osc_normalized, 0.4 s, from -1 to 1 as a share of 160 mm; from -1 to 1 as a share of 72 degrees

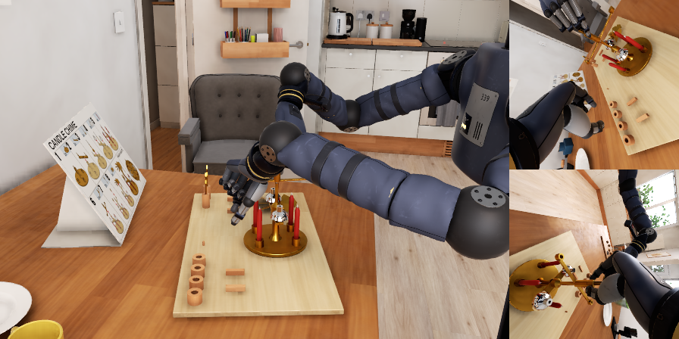R 538 -39 220, 44 20 -88, -32 95 6, 5, tips 15 32 124, 16 59 126, 7 45 62, -10 43 56, -22 42 50. L 626 160 185, 43 -2 -90, -9 99 -7, 19, tips 15 -23 125, 15 -70 126, 7 -43 74, -10 -40 66, -21 -39 60. Base. Camera 582 1019 592, 1 -94 -35, -100 -1 1

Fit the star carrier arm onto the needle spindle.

[0.000, 0.000, 0.000, 0.000, 0.000, 0.000, 0.67, -0.005, -0.053, 0.002, -0.007, 0.067, -0.004, 0.000, 0.000, 0.013, 0.001, -0.008, 0.013, -0.002, -0.006, 0.007, 0.000, 0.000, 0.000, 0.000, 0.000, 0.000, 0.61, 0.000, 0.000, 0.000, 0.000, 0.000, 0.000, 0.000, 0.000, 0.000, 0.000, 0.000, 0.000, 0.000, 0.000, 0.000, 0.000, 0.000, 0.000]
